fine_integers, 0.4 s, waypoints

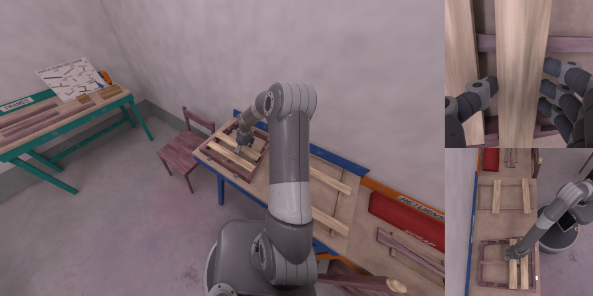R 660 78 79, 15 -5 -99, 83 -54 15, 50, tips 0 -37 175, 30 36 178, 0 36 178, -30 36 178. Base. Camera 16 163 854, 63 5 -77, 8 -100 0
66024,7766,7914,26566,14389,1567,4995,0,-3713,17518,3034,3604,17803,0,3612,17758,-3035,3619,17769,0,0,0

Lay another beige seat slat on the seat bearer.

65980,7710,7734,26583,14402,1660,3500,0,-1346,16838,3034,2195,17497,0,2210,17469,-3034,2219,17489,46,0,9
